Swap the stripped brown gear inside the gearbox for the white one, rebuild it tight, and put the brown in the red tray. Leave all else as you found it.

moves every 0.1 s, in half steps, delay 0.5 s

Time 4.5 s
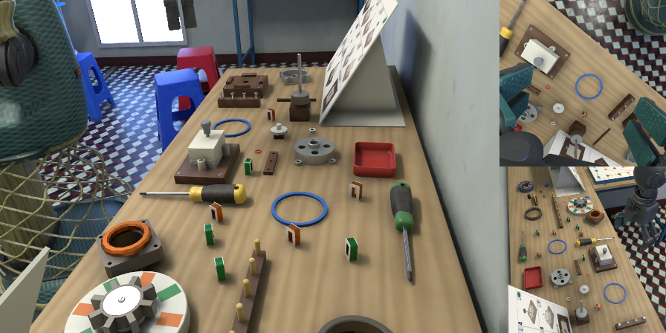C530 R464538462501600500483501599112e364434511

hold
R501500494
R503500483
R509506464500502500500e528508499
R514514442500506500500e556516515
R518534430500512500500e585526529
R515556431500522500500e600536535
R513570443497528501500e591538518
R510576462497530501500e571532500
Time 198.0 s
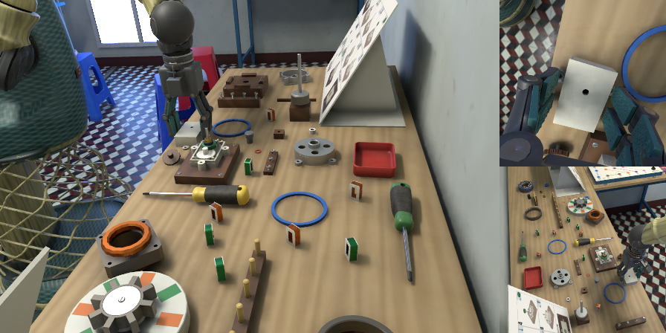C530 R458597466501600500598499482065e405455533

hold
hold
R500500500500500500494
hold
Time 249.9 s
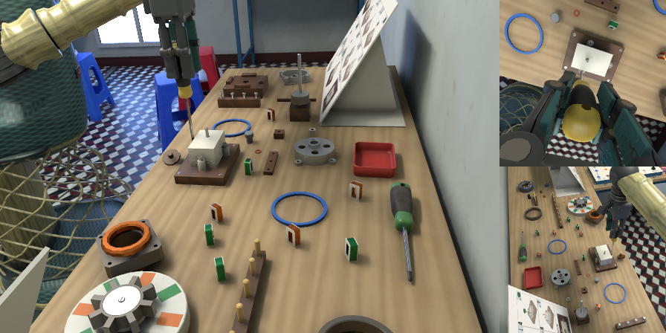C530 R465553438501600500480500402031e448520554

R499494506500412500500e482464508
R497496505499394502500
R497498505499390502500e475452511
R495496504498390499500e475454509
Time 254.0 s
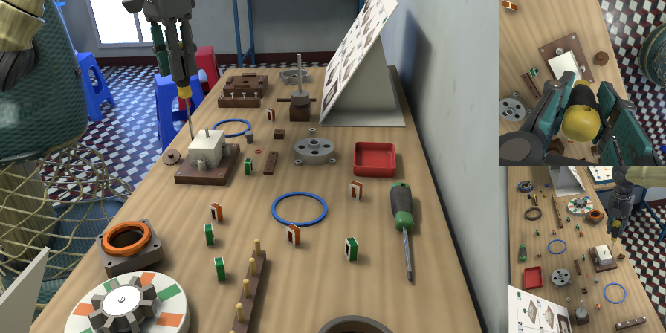C530 R463553438502600502453500588031e415466543

R503504506499612502500e544568524
R504504505500612500500e539564520
R504504505500612500500e538564514
R507504504502610501500e536562509
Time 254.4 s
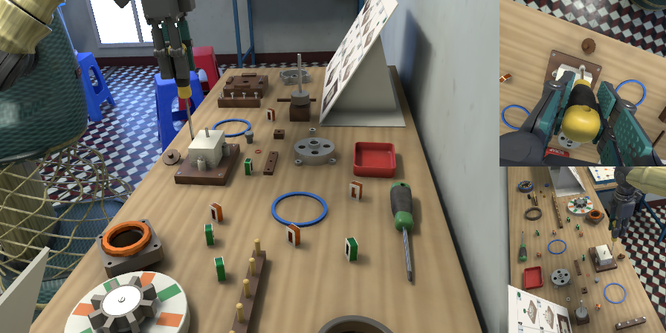C530 R463553439502600500536499593031e425480552

R506504501502610501500e534558505
R507504499500610500500e533558502
R505504498500610500500e531556501
R505504498500610500500e530556499
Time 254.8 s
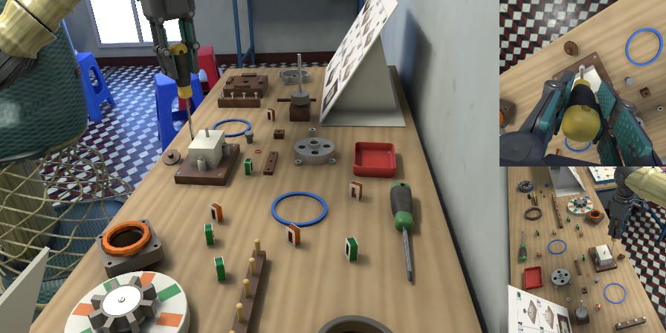C530 R463553440502600499593499536031e433493557

R504504497500610500500e527554497
R503504495500610500500e526552494
R502504497500610500500e524550493
R500504496500610500500e524552493
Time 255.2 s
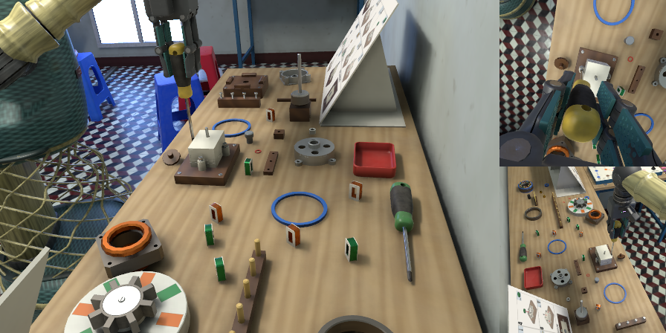C530 R465553440500600500590499457031e440505557

R499498497499588502500
R500490500499540502500
R499484502500484500500
R497488505500432500500e485468506
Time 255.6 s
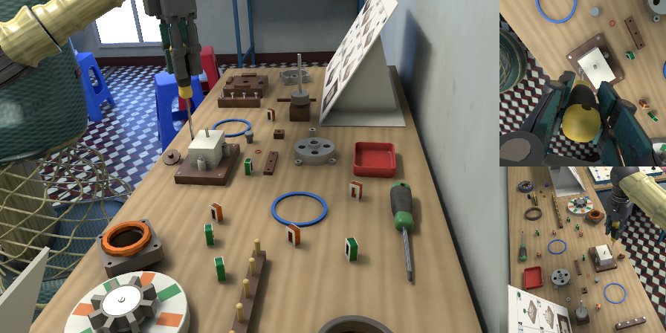C530 R465553439501600500530500405031e446515556

R497494505500402500500e481462510
R499500506500392500500e478458511
R497498505498392499500
R495498504498390499500e472450510
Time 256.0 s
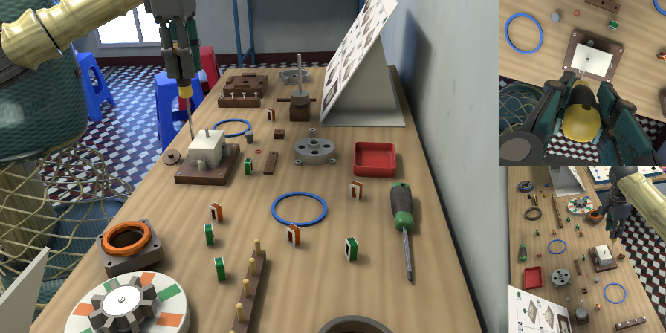C530 R466552438500600500484500401031e447518555

R493498505500390500500
R494500503499390502500e471450502
R493496501497390501500e470452500
R495498502498392499500e468448496
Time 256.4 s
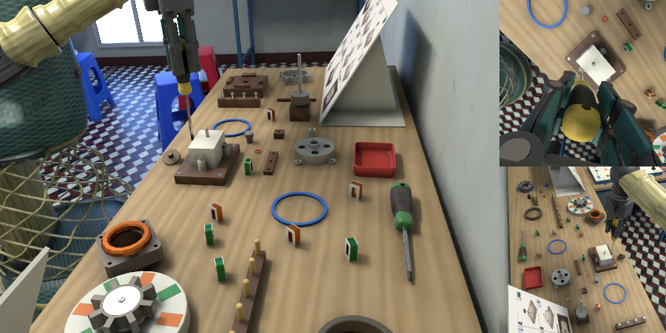C530 R465551439500600500553500415031e442508557

R495498502500392500500e465442492
R494498499500390500500e466442488
R495498497500390500500
R495498497498390499500e461440480
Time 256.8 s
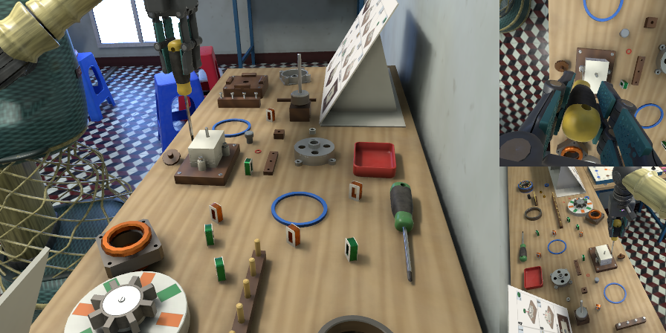C530 R464551440501600499598499481031e436497557

R496496495498388499500
R497498496498386499500e456438471
R498498495500384500500e456440464
R499500493500384500500
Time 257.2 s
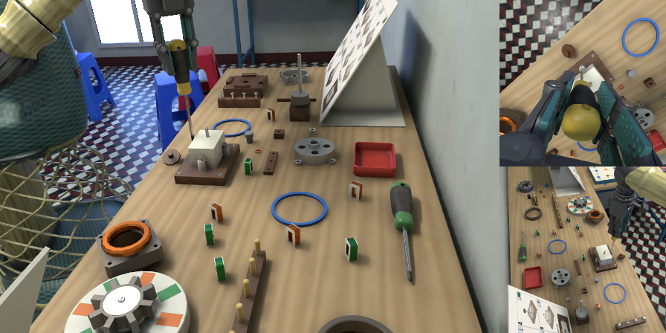C530 R463551440501600500581499558031e428485554

R501498494498386499500e449438456
R502496497498386499500
R504498497500386500500e447442448
R505498496500386500500e446444440
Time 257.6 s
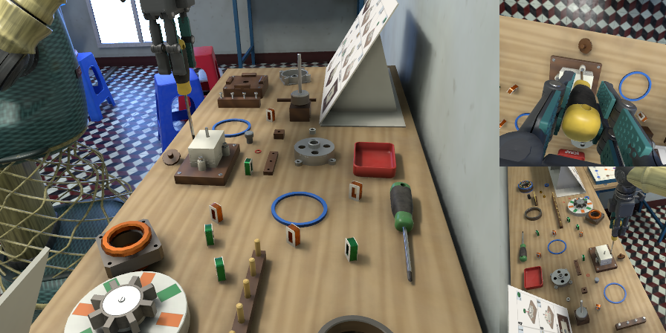C530 R462551439502600500511500599031e419471548

R505500496500388500500e444448437
R503498499501424498500
R500498500501470498500
hold
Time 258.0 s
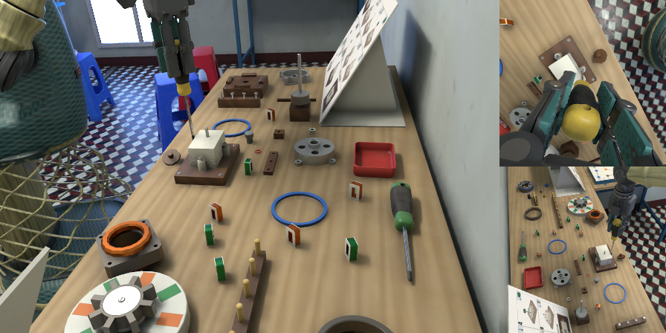C530 R463551438501600500432501573031e408458537

hold
R499508502500506500500
R497516501500518500500e517512514
R496512503500556500500e539530537
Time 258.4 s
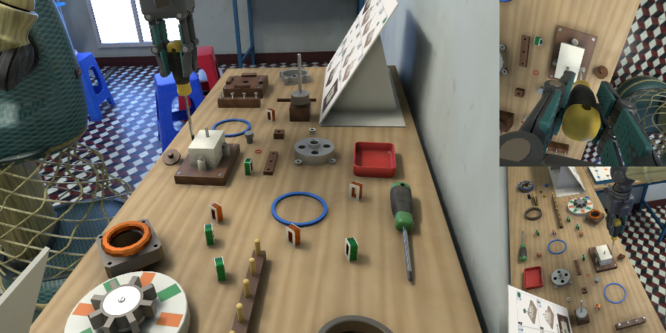C530 R463551437501600501401501516031e399450528

R495504504500594500500e553548557
R497504505499612502500
R499504506499616502500e561566563
R499504506499616502500e562570562
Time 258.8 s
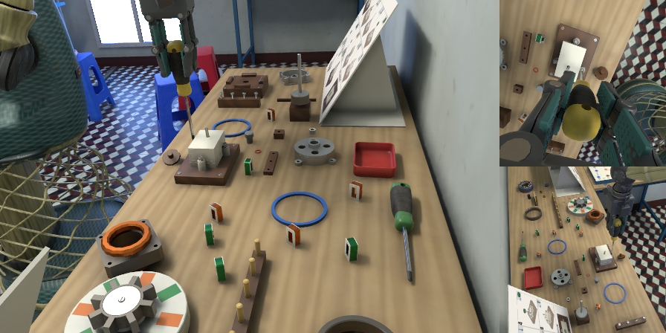C530 R463552437501600501402501518031e401451529

R501504507499616502500e559572555
R501504507499616502500
R501504507499616502500e551572544
R501504507499616502500
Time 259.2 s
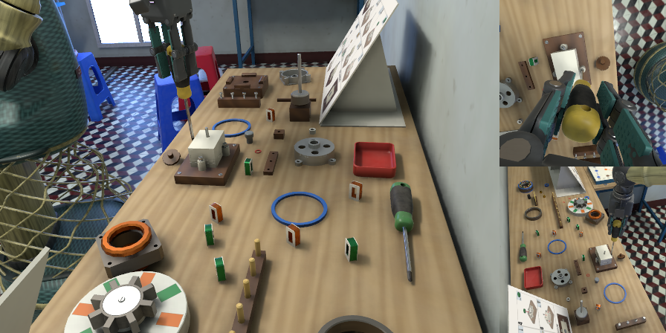C530 R463553437502600501435500576031e411462540

R503504506501616503500e548572533
R503504506501614503500e546570523
R504504505502612501500e542566519
R507504504502610501500e538562514
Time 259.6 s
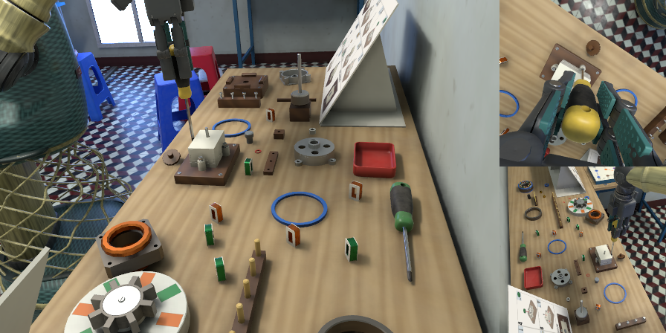C530 R462553439503600500515499599031e422476550

R505504503502610501500e536562509
R506504501500610500500
R507504499500610500500e532556504
R505504498500610500500e534558501
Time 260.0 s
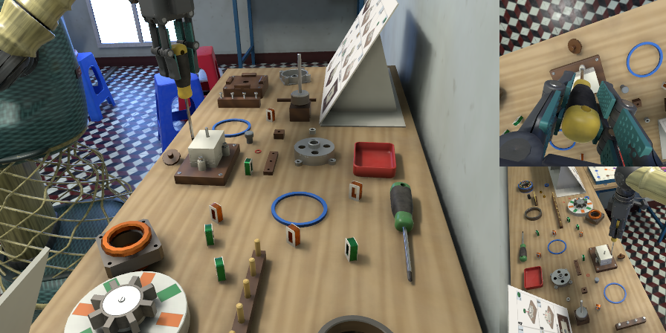C530 R463553440502600499584499554031e431490556

R505504496500610500500e530556499
R502504497498610499500e527554497
R502502497498610499500e527556497
R502502497500610500500e527554492
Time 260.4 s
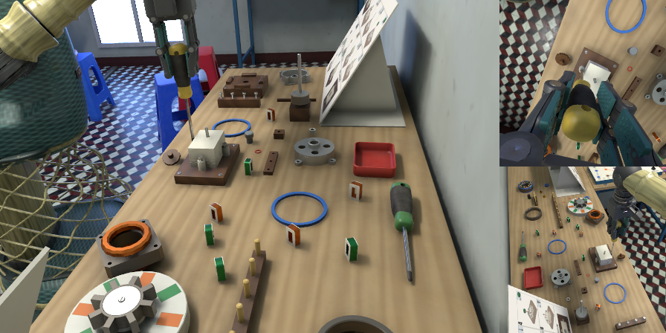C530 R464553440501600499597499476031e438502557

R501502494500610500500
R500498496500588500500e517534491
R498490499500538500500
R499484502499482502500
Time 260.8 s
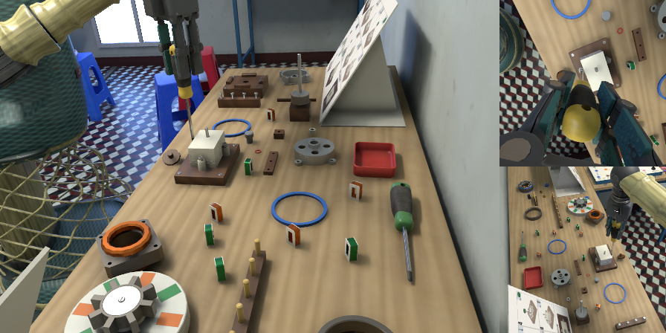C530 R465553439501600500549500413031e444512556

R497486505500432500500e484468507
R497494505500402500500e481462510
R499500506500392500500
R497498505498392499500e474452511
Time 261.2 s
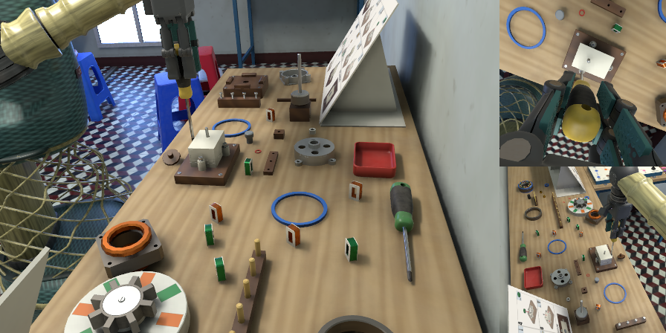C530 R465553438500600500482500402031e448519555

R494498506498392499500
R495498504499392502500e472452505
R494498503500390500500e471450502
R492498502500390500500
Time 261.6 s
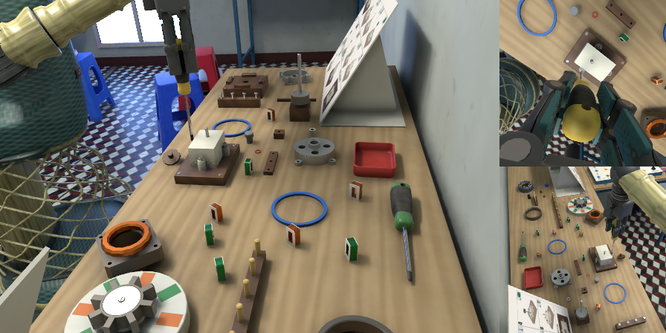C530 R465551439500600500535500406031e443510556

R493498501498390499500e466444495
R494498499498390499500
R494500499500392500500e466444488
R495496497500392500500e465444485
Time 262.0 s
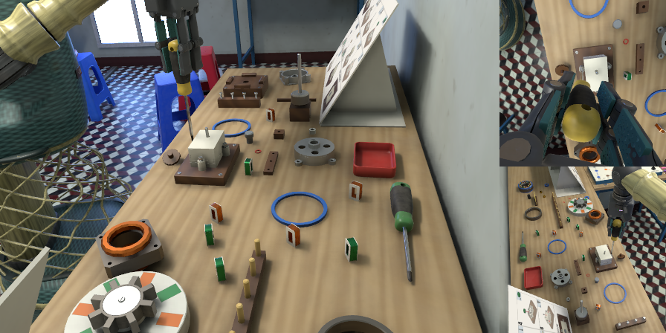C530 R464551440500600499592499461031e437500557

R495498497498388499500e462442481
R497498496498386499500
R497498496500386500500e455436470
R497498494500386500500
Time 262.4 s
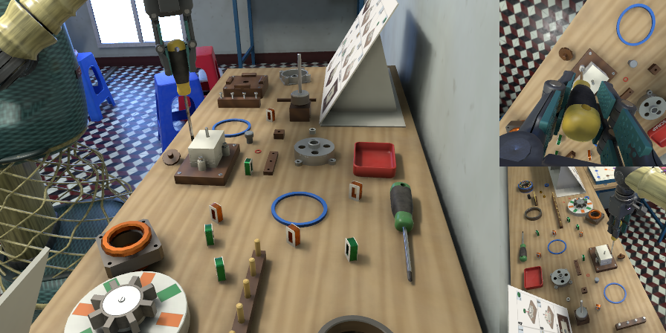C530 R463552440502600499591499541031e430487555

R499498493498386499500e453438460
R501496494498386499500
R504498497498386499500e448440450
R505500496500386500500e446444445
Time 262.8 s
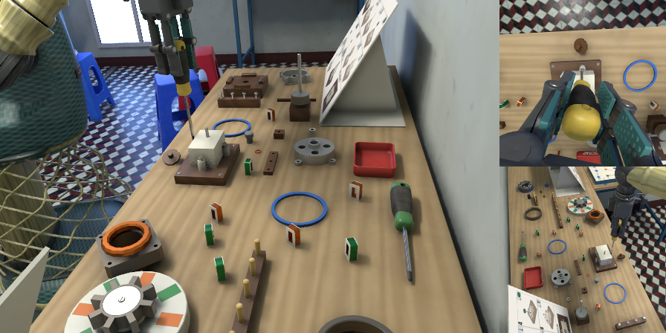C530 R462551439502600500531500595031e421474550

R505500496500384500500e444446439
R504498497500388500500e442446436
R503496499501424498500
R500498500501470498500
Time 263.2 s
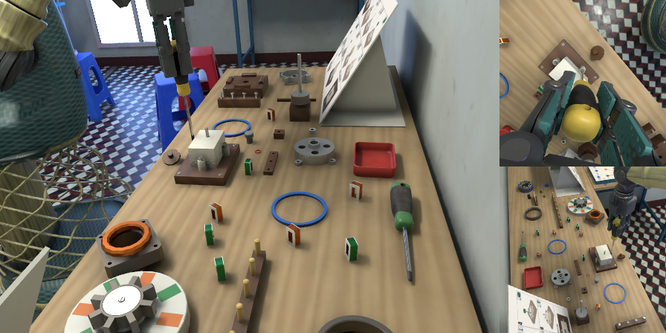C530 R462551438501600500449501586031e410460540

hold
R501500503
hold
R499506502500504500500e510506508
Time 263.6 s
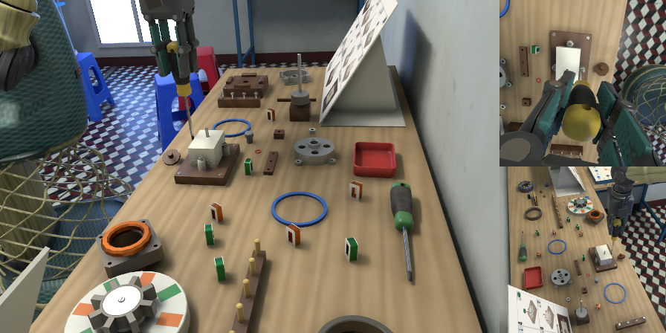C530 R463551437501600501402501521031e399450528

R499516502500512500500e517512511
R498514503500548500500e531526531
R496506503500588500500e547544551
R495504504500610500500e559556563
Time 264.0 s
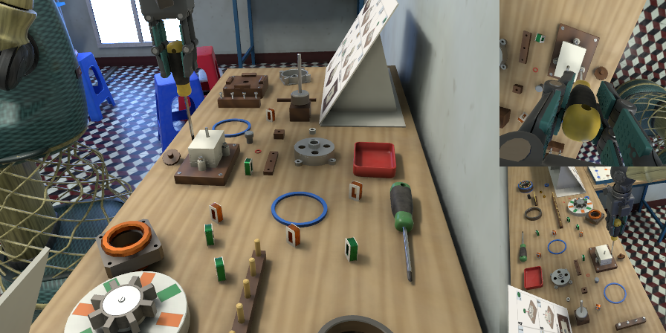C530 R464551437501600501401501515031e399450527

R497504505499616502500
R499504506499616502500e560568561
R499504506499616502500e560574556
R501504507498616503500e558574553
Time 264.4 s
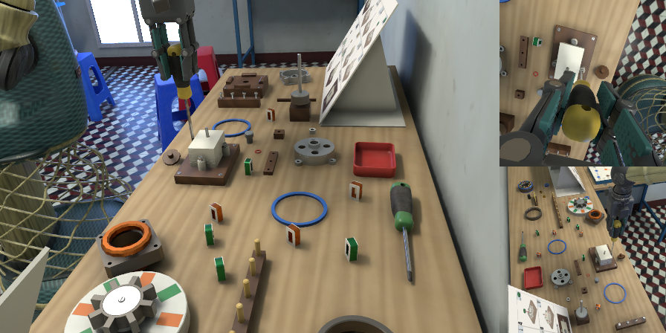C530 R463553437502600501408501539031e404455533

R501504507498616503500e553572545
R501504507501616503500e550572537
R503504506501616503500e549572532
R504504505501614503500e545568525
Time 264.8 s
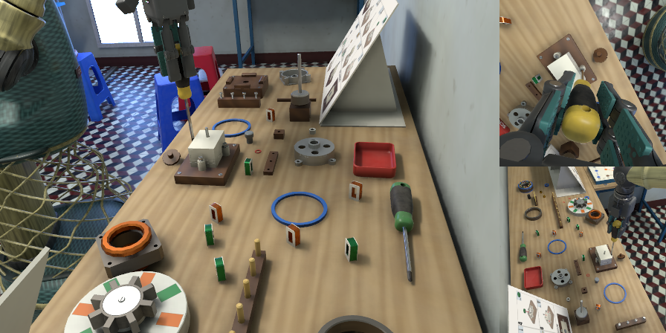C530 R462553438503600501469500595031e416468545

R504504505502610501500e541564521
R504504505500610500500
R507504504500610500500e536562513
R506504501500610500500e537562507
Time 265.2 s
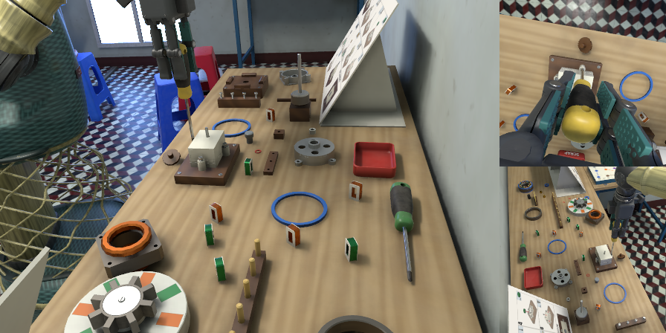C530 R463553439503600500551499586031e426482554

R505504498503610499500e536558502
R506504497501610498500
R506504497500610500500e530556499
R504504497500610500500e529556498
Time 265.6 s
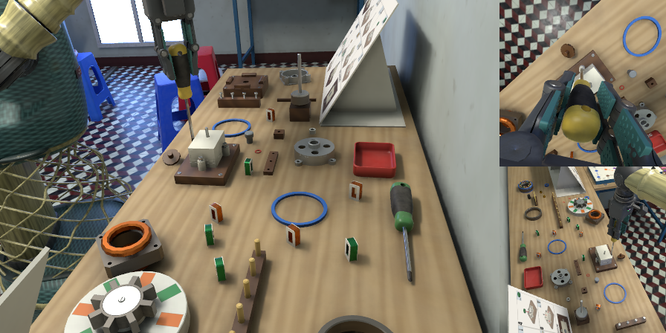C530 R464553440501600499598499520031e434495557

R502504497500610500500e528554495
R500504496500610500500e526552494
R500504496499610502500e525554491
R500500496501596503500
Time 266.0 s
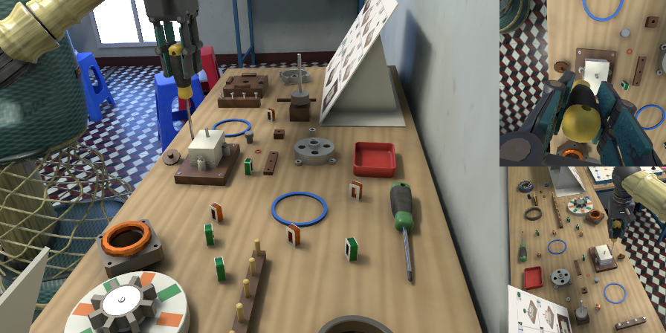C530 R465553440501600500582499443031e441506557

R499492497
R497484501500496500500e498492499
R497486505500442500500e488474505
R499494506500406500500e479460509
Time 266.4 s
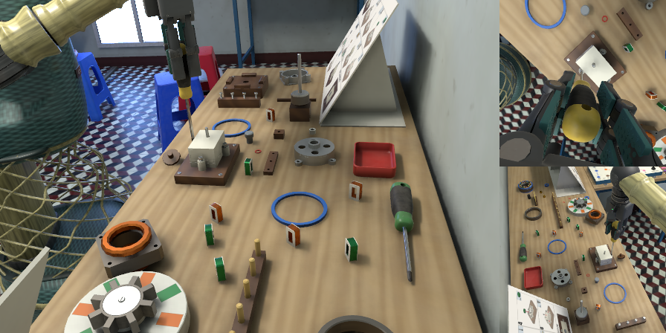C530 R465553439501600500514500401031e446517556

R497498505500392500500e476454510
R495498504498392499500
R495498504498392499500e472450510
R494498506500390500500e472454505
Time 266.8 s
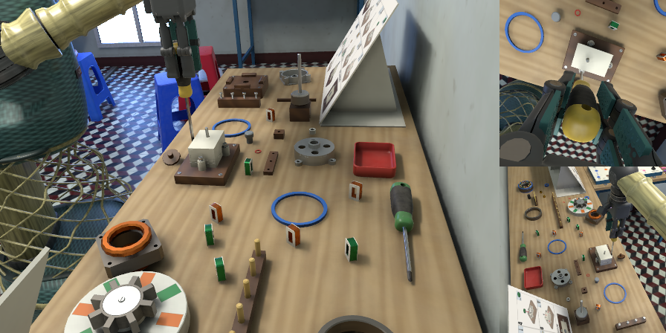C530 R465552438500600500492500400031e446516555

R495498504499390502500e471450502
R495498502497390501500e468446500
R493496501498392499500e466444495
R493498501500392500500e465444492
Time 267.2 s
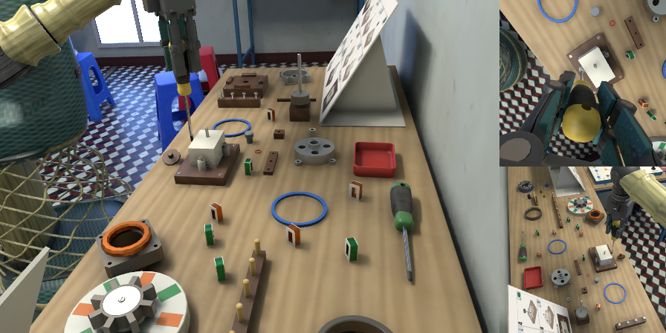C530 R465552439501600500566499425031e441505557

R494498499500390500500e466442488
R494498499500390500500
R495498497500390500500e459438479
R496498495498388499500e458440477
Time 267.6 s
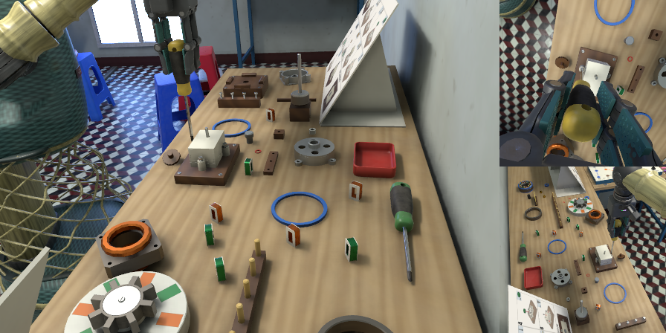C530 R464552440501600499600499497031e434494557

R498500495498386499500e456438471
R498498495500384500500e453436465
R498498495500386500500e452436459
R500498496500386500500e449438456
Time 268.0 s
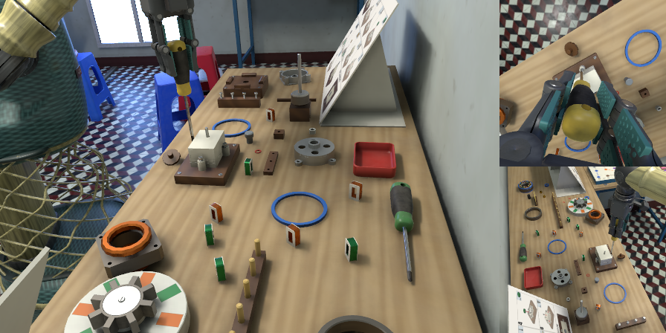C530 R462551440501600500571499571031e426481553

R502498497498386499500e448438450
R503498495499386497500e444440444
R503498495501386498500
R505498496500386500500e441446433
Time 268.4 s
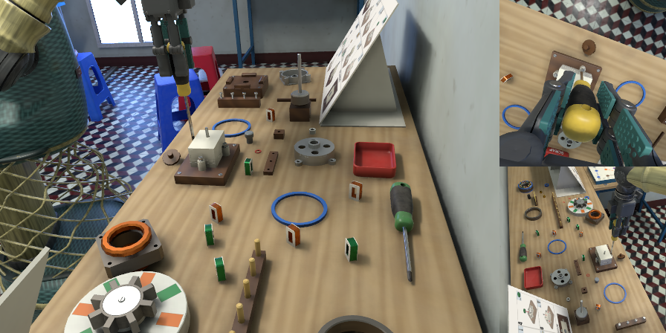C530 R462552438502600500493500600031e416468546

R505498498500414500500
R503498504500460500500
hold
hold
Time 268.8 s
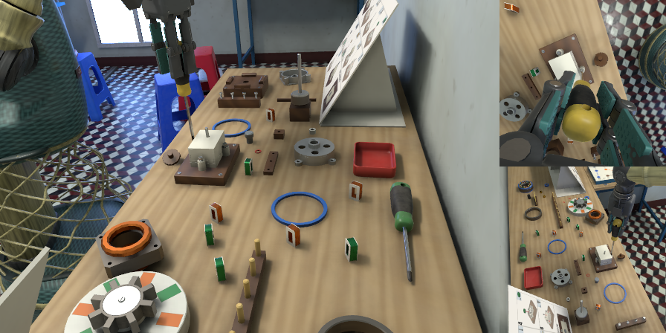C530 R463552437501600501420501560031e404454533

hold
hold
R498500499
hold
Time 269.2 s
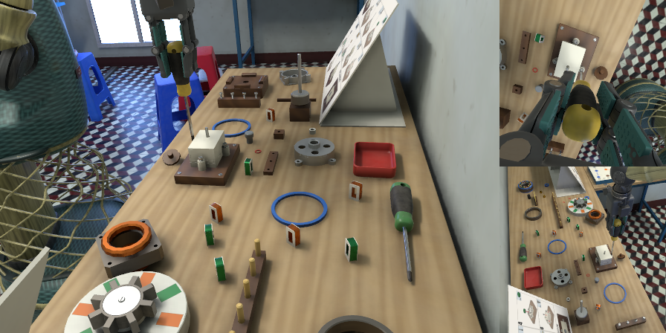C530 R464551437501600501401501515031e398449527

hold
hold
R500508500500506500500
R500516500500518500500e519514511
R499514502500554500500e538530535
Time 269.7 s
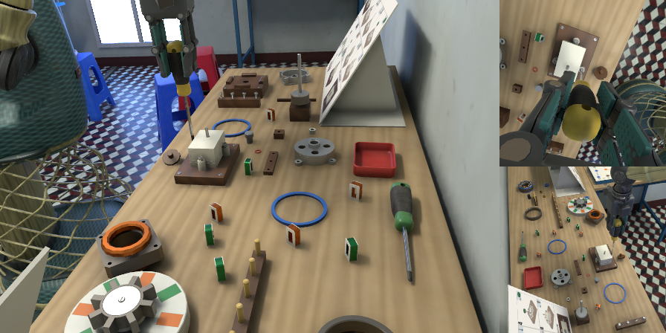C530 R463552437501600501401501515031e398449527

R497506505500590500500e551546556
R499506506499606502500e558556564
R499506506499610502500e559562563
R499506506499612502500e558564560
